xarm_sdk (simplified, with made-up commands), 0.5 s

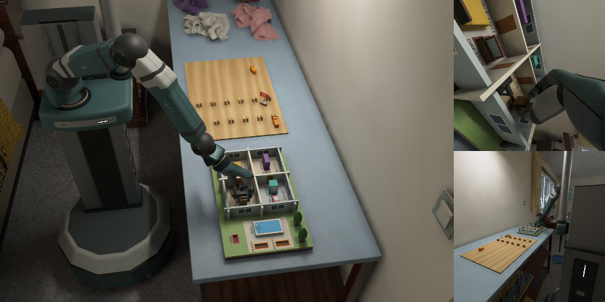R 444 550 62, 54 3 -84, -2 100 2, 10, tips 16 29 124, 16 63 125, 6 45 63. Base. Camera 1309 363 1214, -68 10 -72, 15 99 0
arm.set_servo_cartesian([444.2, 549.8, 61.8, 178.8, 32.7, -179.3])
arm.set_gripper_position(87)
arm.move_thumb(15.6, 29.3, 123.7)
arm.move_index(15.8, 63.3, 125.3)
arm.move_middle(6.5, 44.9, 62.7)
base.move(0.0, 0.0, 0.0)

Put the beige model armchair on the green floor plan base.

arm.set_servo_cartesian([442.1, 550.2, 58.9, 178.7, 32.7, -179.3])
arm.set_gripper_position(0)
arm.move_thumb(16.3, 38.5, 121.2)
arm.move_index(16.2, 54.6, 123.1)
base.move(0.2, 0.0, 0.0)
